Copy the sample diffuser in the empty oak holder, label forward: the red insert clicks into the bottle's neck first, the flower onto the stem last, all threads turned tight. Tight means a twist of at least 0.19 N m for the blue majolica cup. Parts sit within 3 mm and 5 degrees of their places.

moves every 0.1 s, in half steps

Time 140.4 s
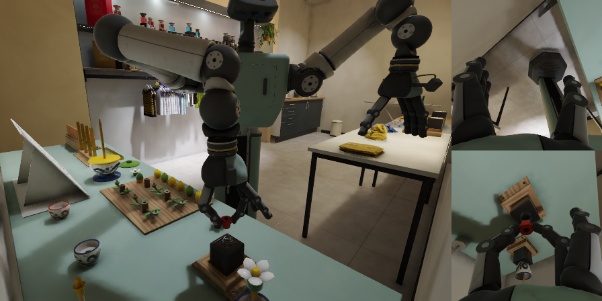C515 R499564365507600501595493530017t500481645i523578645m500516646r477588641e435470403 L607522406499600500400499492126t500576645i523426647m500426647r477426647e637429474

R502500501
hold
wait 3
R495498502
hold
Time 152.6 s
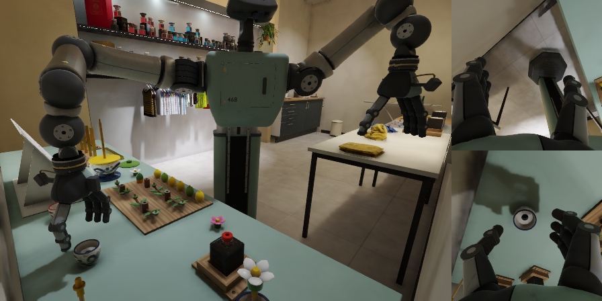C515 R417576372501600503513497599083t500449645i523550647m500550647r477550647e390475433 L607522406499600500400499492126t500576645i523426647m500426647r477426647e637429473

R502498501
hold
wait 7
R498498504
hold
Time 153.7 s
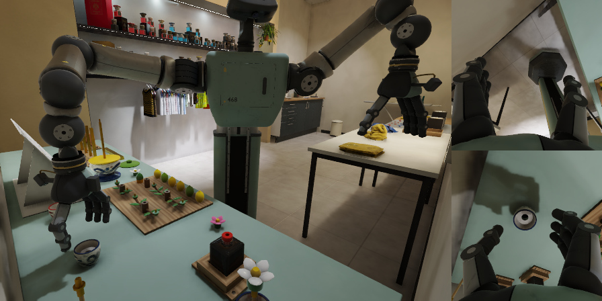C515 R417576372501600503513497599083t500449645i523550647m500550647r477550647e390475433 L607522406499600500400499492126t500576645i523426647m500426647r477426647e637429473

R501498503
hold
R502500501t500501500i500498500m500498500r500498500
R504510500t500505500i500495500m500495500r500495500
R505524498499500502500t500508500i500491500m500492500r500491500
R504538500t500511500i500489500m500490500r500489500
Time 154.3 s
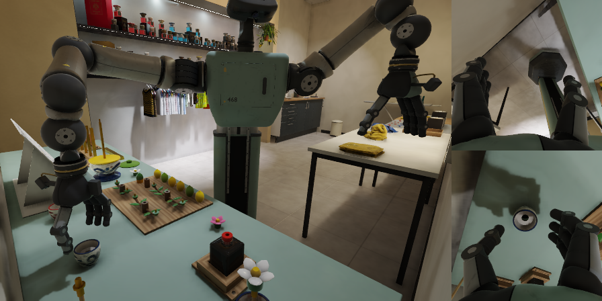C515 R418579372500600502513498599076t500452645i523545647m500546647r477545647e391476432 L607522406499600500400499492126t500576645i523426647m500426647r477426647e637429473

R504548502i500489500m500489500r500489500e509532484
R502540501500500500500t500507500i500489500m500488500r500489500e507528488
R499524502t500506500i500494500m500489500r500490500e504516493
R501510503t500508500i500495500m500495500r500495500
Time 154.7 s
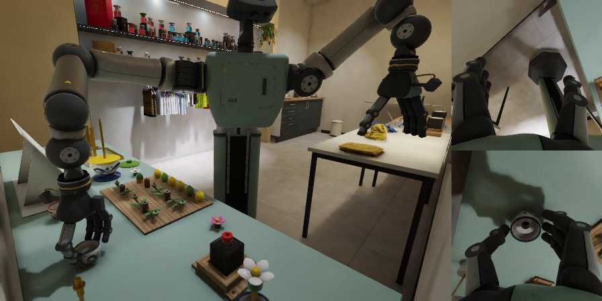C515 R418587372500600503513497599054t500461645i523533647m500532647r477532647e392481430 L607522406499600500400499492126t500576645i523426647m500426647r477426647e637429474

Rt500505500i500495500m500496500r500496500
R501498503t500502500i500499500m500498500r500499500
Rt500507498i500497499m500494499r500496499
Rt500513497i500495499m500491498r500494499
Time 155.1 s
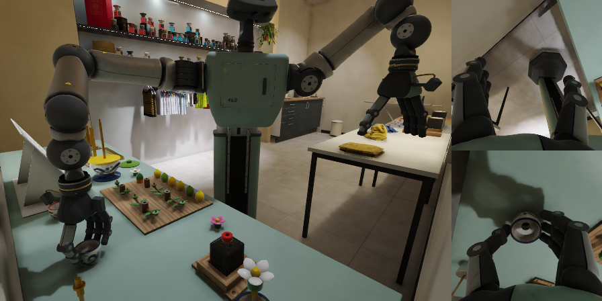C515 R418588372500600503513497599049t500465645i523529646m500531647r477528646e391482430 L607522406499600500400499492126t500576645i523426647m500426647r477426647e637429473

Rt500514497i500494499m500490498r500493499
Rt500515497i500493499m500487498r500493499
Rm500484497r500494499
Rt500514497i500496499r500493499
Rt500515497m500483497
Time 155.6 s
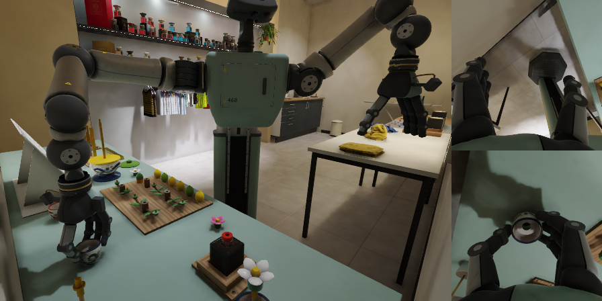C515 R418588372500600503513497599047t500467645i523523645m500532647r477525646e391482430 L607522406499600500400499492126t500576645i523426647m500426647r477426647e637429473

hold
hold
hold
R502482501500498500500
R509464500500492500500t500514497i500499500m500484496r500494498
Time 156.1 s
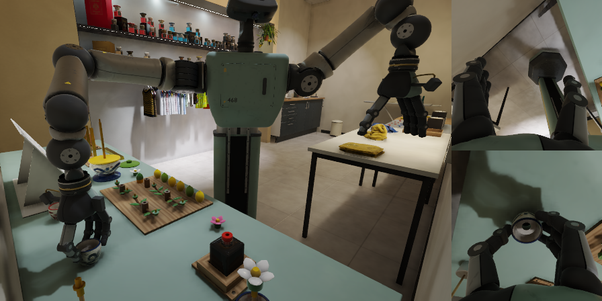C515 R418587372500600503512497599047t500467645i523522645m500532647r477525646e391481430 L607522406499600500400499492126t500576645i523426647m500426647r477426647e637429473

R535444499500474500500
R563434498500452500500t500513497r500495498
R591436493500430500500
R608448491502414501500
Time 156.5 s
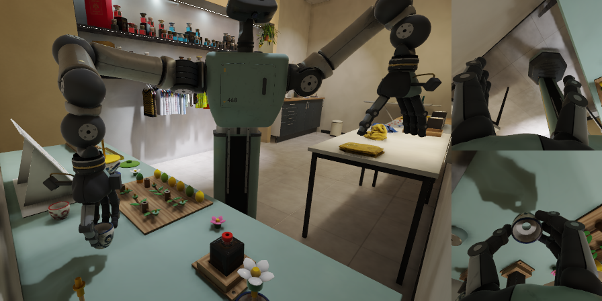C515 R430574371499600502478498598047t500467645i523522645m500532647r477525646e395475427 L607522406499600500400499492126t500576645i523426647m500426647r477426647e637429473

R617456491502408501500t500514497r500494499e568460444
R614460492502408501500e573458446
R614460492503408499500e574462452
R616460493501408498500e582464454
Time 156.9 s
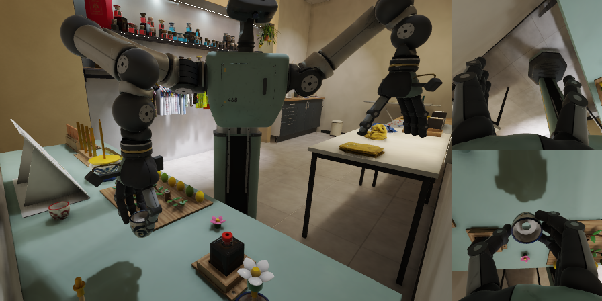C515 R456565369497600503419496559047t500467645i523522645m500532647r477525646e410466416 L607522406499600500400499492126t500576645i523426647m500426647r477426647e637429473

R613464494500410500500
R614466492502408501500
R611474493502410501500
R611478493500410500500
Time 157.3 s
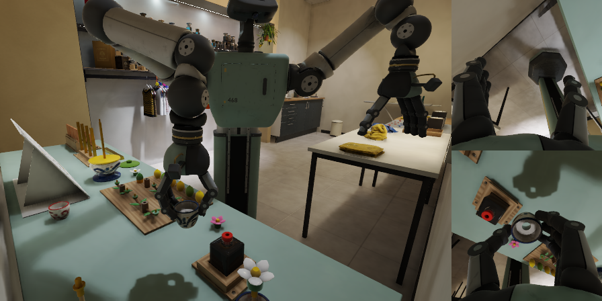C515 R481558367495600501400495493047t500467645i523522645m500532647r477525646e430459408 L607522406499600500400499492126t500576645i523426647m500426647r477426647e637429474

R592488494499422497500
R574496495499438497500
R548504499500458500500
R530506500500474500500t500513497
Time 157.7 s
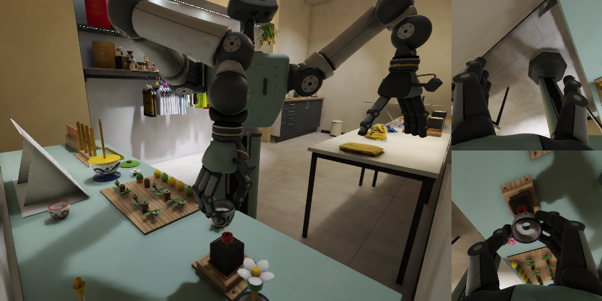C515 R497557365495600499413495450047t500467645i523522645m500532647r477525646e444457405 L607522406499600500400499492126t500576645i523426647m500426647r477426647e637429474

R511504501498490499500
hold
hold
hold
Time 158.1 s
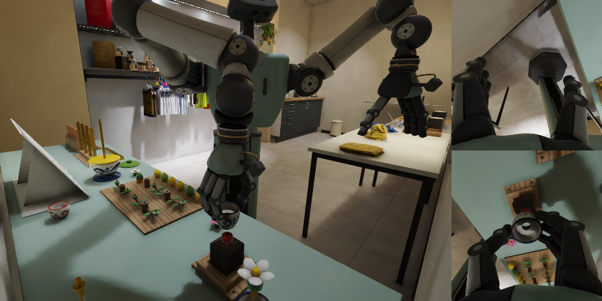C515 R500558365495600498418495444047t500467645i523522645m500532647r477524646e445457405 L607522406499600500400499492126t500576645i523426647m500426647r477426647e637429474

hold
R497498501
hold
R496498503500498500500
hold
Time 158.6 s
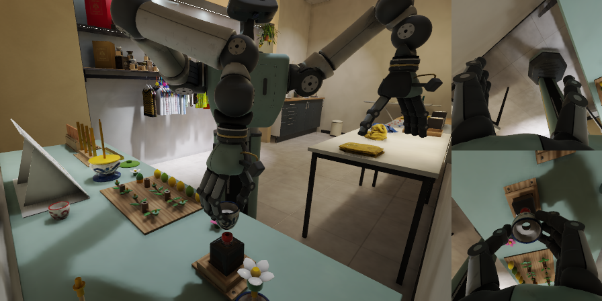C515 R499558365495600498418495443047t500467645i523522645m500532647r477524646e445457405 L607522406499600500400499492126t500576645i523426647m500426647r477426647e637429474

hold
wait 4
R500512500
R503528499
R503538499502500501500
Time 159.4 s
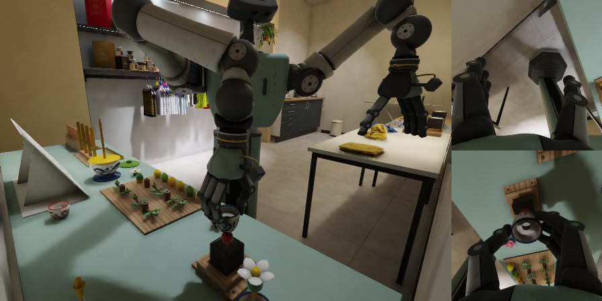C515 R500561365495600498418495443047t500467645i523522645m500532647r477524646e446459404 L607522406499600500400499492126t500576645i523426647m500426647r477426647e637429474

R500538500
R497530501
R496520503498506499500
R498508504498528499500
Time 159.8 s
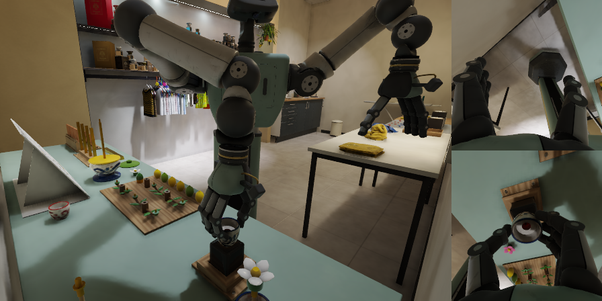C515 R500568365495600499417495445047t500467645i523522645m500532647r477524646e447463402 L607522406499600500400499492126t500576645i523426647m500426647r477426647e637429474

R498504504500554500500
R496504503501580498500e501520494
R496504503501596498500
R496504503500602500500
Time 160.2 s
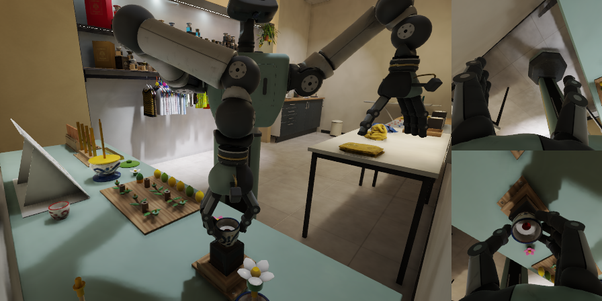C515 R500568364495600501400495497047t500467645i523522645m500532647r477524646e447466401 L607522406499600500400499492126t500576645i523426647m500426647r477426647e637429473

R498504504500602500500e494528494
R498504504501602498500e496512498
R498504504501602498500
R498502504501604498500e491508500
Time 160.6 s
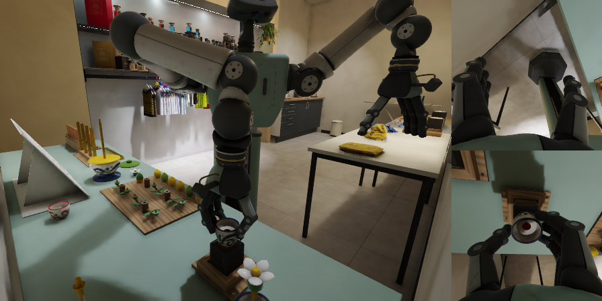C515 R499568365497600504425495566047t500467645i523522645m500532647r477524646e445470401 L607522406499600500400499492126t500576645i523426647m500426647r477426647e637429474

R498502504501604498500e491506500
R498504504501604498500
R498504504500602500500e488510500
R498502504500604500500
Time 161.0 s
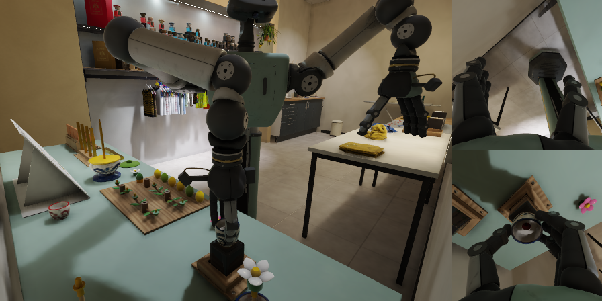C515 R499568365501600505494495600047t500467645i523522645m500532647r477524646e442471401 L607522406499600500400499492126t500576645i523426647m500426647r477426647e637429473

R498502504501602498500e484518500
R498504504501602498500e487504502
R499502502500602500500
R501502503500604500500e488514500
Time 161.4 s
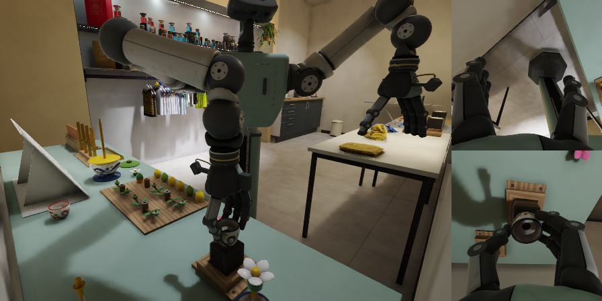C515 R499568365504600503557495582047t500467645i523522645m500532647r477524646e438473402 L607522406499600500400499492126t500576645i523426647m500426647r477426647e637429474

R499502502501604498500e490508501
R499502502501602498500t500514497m500483496r500493498e493506501
R499502502500602500500e500500500
R499502502500602500500e504494500
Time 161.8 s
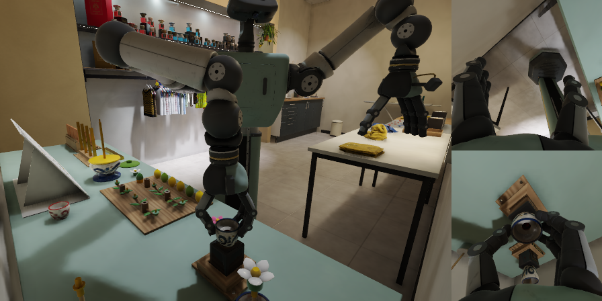C515 R500568365505600499599495509047t500467645i523522645m500532647r477524646e436473402 L607522406499600500400499492126t500576645i523426647m500426647r477426647e637429473

R499502502500604500500
R499502502501604498500e505500498
R499502502501604498500
R499502502500602500500e513494498
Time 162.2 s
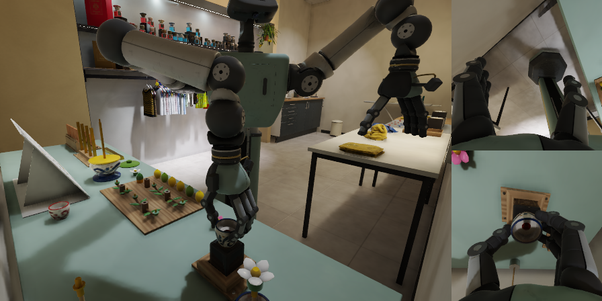C515 R500568365503600496578495437047t500466645i523522645m500531647r477524646e437473402 L607522406499600500400499492126t500576645i523426647m500426647r477426647e637429474

R499502502500602500500e515494497
R499502502500594500500
R497502501500578500500
R496502503500544500500
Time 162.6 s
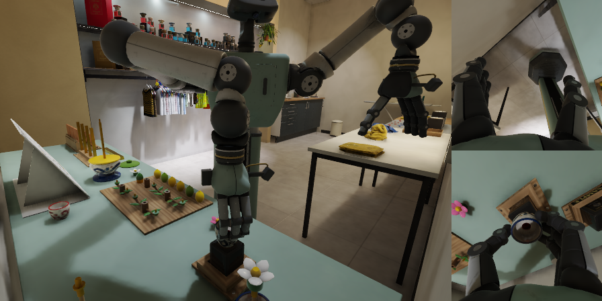C515 R500569365499600495520495402047t500466645i523522645m500531647r477524646e439474401 L607522406499600500400499492126t500576645i523426647m500426647r477426647e637429473

R496502503500516500500
hold
hold
R496500503500496500500t500511498m500487497r500495498
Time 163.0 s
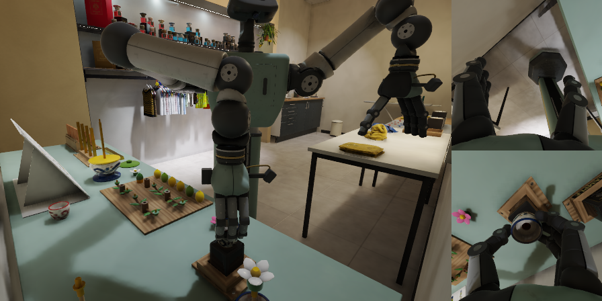C515 R500569365499600495513495401047t500467645i523522645m500531647r477524646e439474401 L607522406499600500400499492126t500576645i523426647m500426647r477426647e637429474

R496498503500494500500t500504499i500499500m500496499r500498499
Rt500499500i500501500m500501500r500501500
R498498504500494500500
R498498504498470499500t500499500i500501500r500501500e499490502
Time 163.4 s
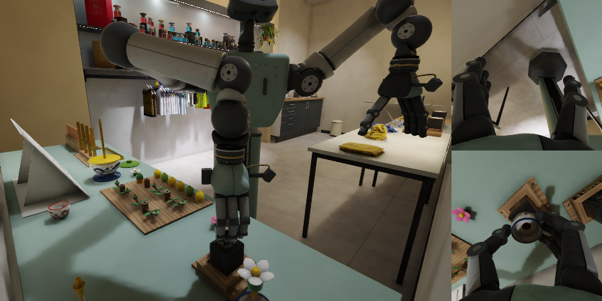C515 R500568365499600495517495402051t500465645i523523645m500533647r477525646e439474401 L607522406499600500400499492126t500576645i523426647m500426647r477426647e637429474

R496498503498444499500t500499500i500501500m500501500r500501500
R496498503500422500500t500497500i500503500m500502500r500503500
R499498502500406500500t500493500i500510500m500506500r500509500
R497498501500400500500t500492500i500514501m500507500r500512501e503480504
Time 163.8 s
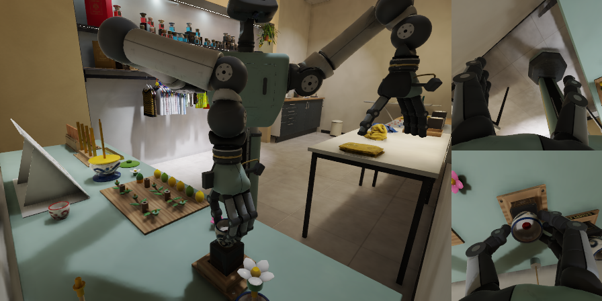C515 R500568365502600495566495425056t500462645i523527646m500536647r477529646e438471402 L607522406499600500400499492126t500576645i523426647m500426647r477426647e637429474

R497498501500398500500t500495501m500504500
R499498502500400500500t500499500m500501499
R499498502498400499500t500501500m500499500e510480503
R497500501498400499500t500502500
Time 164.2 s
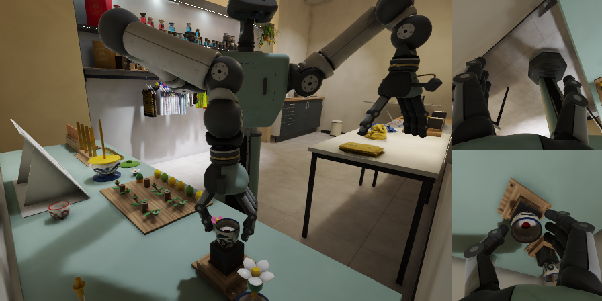C515 R500568365505600498600495493064t500458645i523538646m500539647r477538647e439466403 L607522406499600500400499492126t500576645i523426647m500426647r477426647e637429474

R497498501499400502500
R497498501499400502500e524476502
R499498502500400500500
R499498502500400500500e517496498
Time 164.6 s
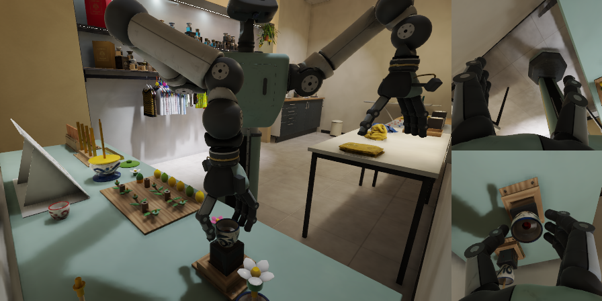C515 R500568365505600502577495563062t500459645i523538646m500539647r477538647e443461404 L607522406499600500400499492126t500576645i523426647m500426647r477426647e637429474

R499500502500398500500
R497500501500402500500e514504496
R497498501498400499500e512508495
R499500502498400499500e514504496
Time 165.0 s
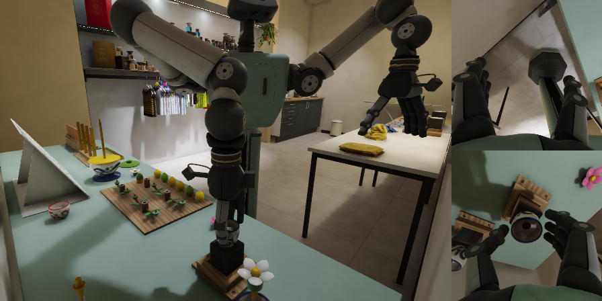C515 R499568365502600505512495599062t500459645i523538646m500539647r477538647e445461403 L607522406499600500400499492126t500576645i523426647m500426647r477426647e637429474

R501498503499398502500e518504496
R501498503499398502500
R499500502500400500500e515502497
R499498502500398500500
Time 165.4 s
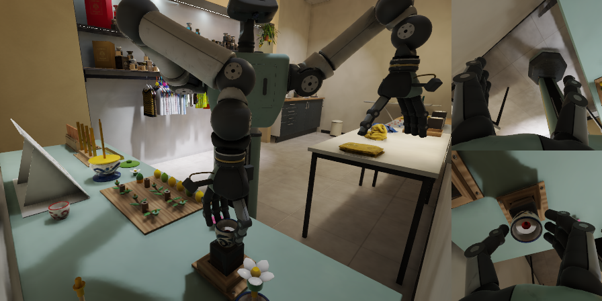C515 R500568365498600505440495579062t500459645i523538646m500539647r477538647e449461403 L608522406499600500400499492126t500576645i523426647m500426647r477426647e637429474

R496500503500400500500e508504498
R497498501498400499500e502508496
R497498501498400499500t500502500i500498500m500498500r500498500e503502499
R499498502500412500500t500505500i500495500m500495500r500495500
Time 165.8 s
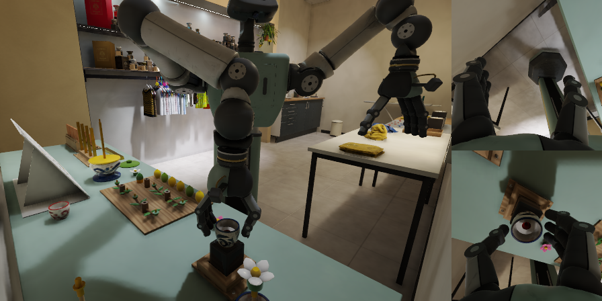C515 R499568365495600502401495516062t500459645i523538646m500539647r477538647e449461403 L607522406499600500400499492126t500576645i523426647m500426647r477426647e637429474

R498498504500424500500e503502499
R498498504500454500500t500505500i500495500m500495500r500495500
Rt500505500i500495500m500495500r500495500
Rt500505500i500495500m500495500r500494500
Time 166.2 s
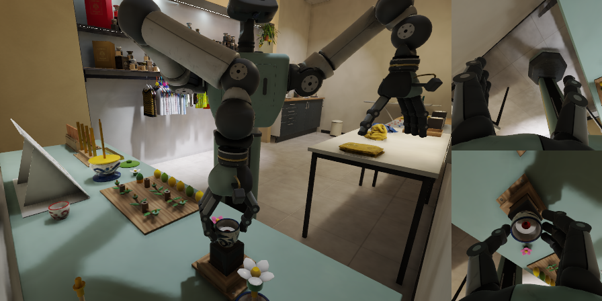C515 R499569365495600501402495480051t500464645i523532647m500533647r477532647e450460403 L607522406499600500400499492126t500576645i523426647m500426647r477426647e637429474

Rt500500499i500495500m500494500r500494500
Ri500495500m500499500r500494500
Ri500495500r500494500
Ri500495500m500500499r500494499
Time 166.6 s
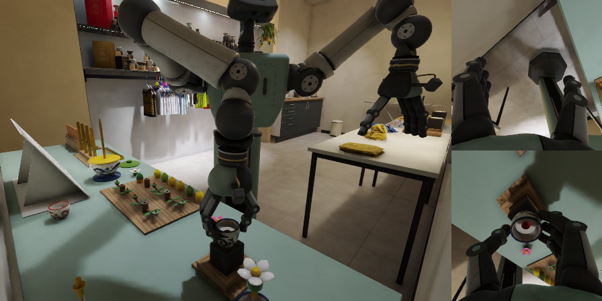C515 R499569365495600501402495480051t500464645i523527647m500532647r477525647e450460403 L607522406499600500400499492126t500576645i523426647m500426647r477426647e637429474

Ri500495500r500494499
Rt500500501i500495500r500499500
Rt500504500i500499500m500497500r500498500
Rt500511498i500496498m500494499r500495498
Rt500518496i500492497m500490498r500491497
Rt500519496i500491497m500490498r500490497
Ri500490498m500489498r500490497
Rt500518496
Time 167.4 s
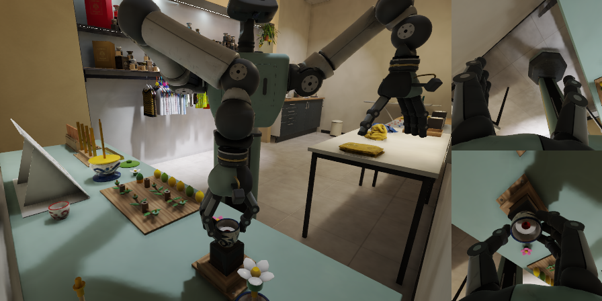C515 R499569365495600501402495480047t500466644i523523646m500531646r477522646e450461403 L607522406499600500400499492126t500576645i523426647m500426647r477426647e637429474

R499498502498504499500
R499498502498526499500i500490497
R499498502500554500500
R497498501500578500500
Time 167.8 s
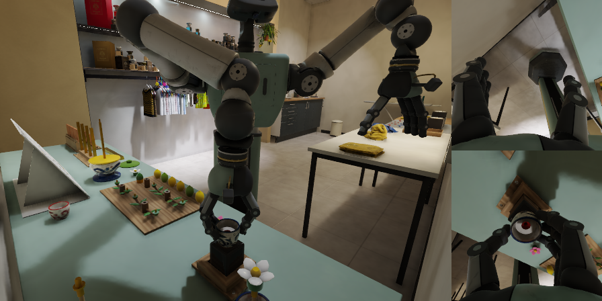C515 R500569365495600502400495508047t500466644i523523647m500531646r477522646e449462402 L607522406499600500400499492126t500576645i523426647m500426647r477426647e637429474

R499498502500592500500
R498498504501598498500
R497498501501600498500e489520496
R497498501500598500500
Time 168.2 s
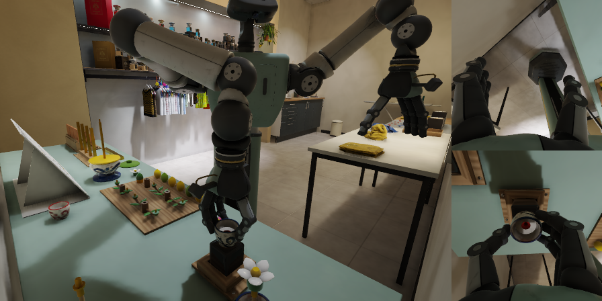C515 R499569365498600505432495573047t500466645i523523646m500531646r477522646e445467401 L607522406499600500400499492126t500576645i523426647m500426647r477426647e637429474

R499498502500602500500
R498500504500602500500
R499500502500600500500e488512500
R499498502500598500500
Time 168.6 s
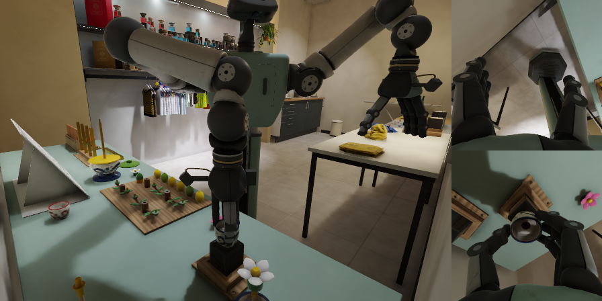C515 R500569365501600505501495600047t500466645i523523646m500531646r477522646e442472401 L607522406499600500400499492126t500576645i523426647m500426647r477426647e637429474

R499498502501600498500e487504502
R499500502501600498500
R498500504500600500500e488512500
R498500504500600500500e492500502
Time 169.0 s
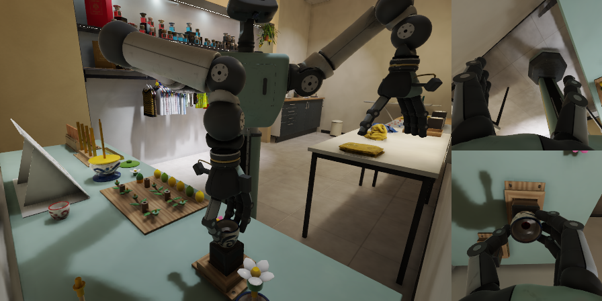C515 R500569365504600502569495572047t500466645i523523646m500531646r477522646e438474401 L607522406499600500400499492126t500576645i523426647m500426647r477426647e637429474

R499500502501598498500
R499500502501600498500e493508501
R498500504501600498500e497498501
R498500504500600500500
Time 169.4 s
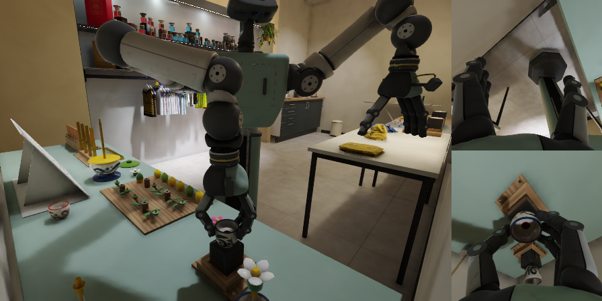C515 R500569365505600499600495505047t500466645i523523646m500531646r477522646e437473402 L607522406499600500400499492126t500576645i523426647m500426647r477426647e637429474

R499500502500600500500e503498499
R499500502501588498500
R499500502501572498500e503502499
R498498504501546498500
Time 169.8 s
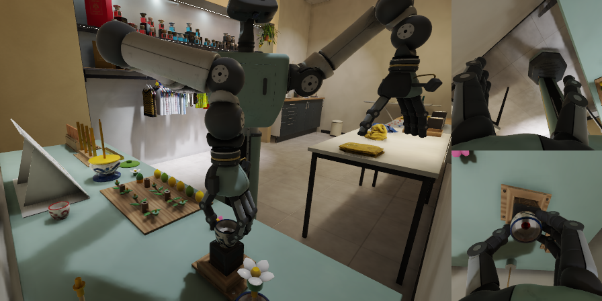C515 R500569365503600496585495447047t500466645i523523646m500531646r477522646e437473402 L607522406499600500400499492126t500576645i523426647m500426647r477426647e637429474

hold
hold
hold
R501500503500524500500e508500498
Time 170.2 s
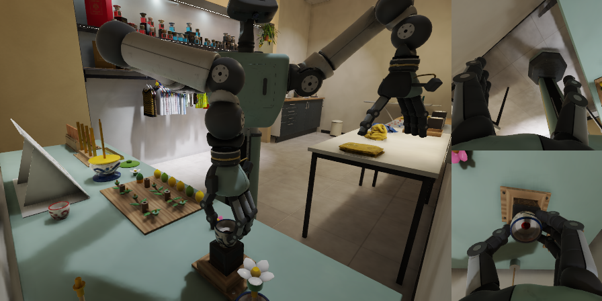C515 R500569365503600496582495443047t500466645i523523646m500531646r477522646e437473402 L607522406499600500400499492126t500576645i523426647m500426647r477426647e637429474

R501500503500550500500e510494499
R499500502500570500500
R499502502498582499500e511500497
R499502502498578499500e513492498
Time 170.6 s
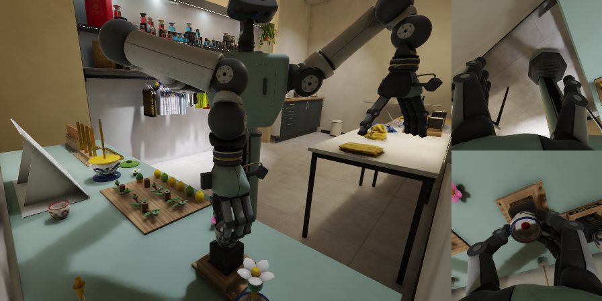C515 R500569365501600495547495412047t500466645i523523646m500531646r477522646e438473401 L607522406499600500400499492126t500576645i523426647m500426647r477426647e637429474

R501502503500566500500
R499500502500540500500i500494499r500491498
R496500500500516500500
Rt500519495i500499500m500488498r500487497
